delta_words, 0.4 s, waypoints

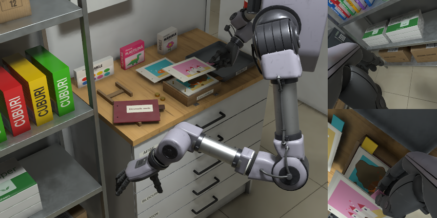R 206 1118 1870, -80 3 -60, -1 100 6, 0, tips 15 44 121, 21 55 124, 5 54 123, -12 43 56, -28 40 51. L -74 1060 1042, 0 100 0, 98 0 -19, 96, tips 15 12 123, 26 -105 124, 5 -106 125, -16 -106 122, -40 -102 103. Base. Camera 1239, 0 59 81, 100 0 0

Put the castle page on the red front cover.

R left 106 up 2 near 120 tipaway 1 cw 17 tipright 1t507537475i498479489m500481489r500499501l500499500 L left 1 near 1 tipaway 0 B500500500
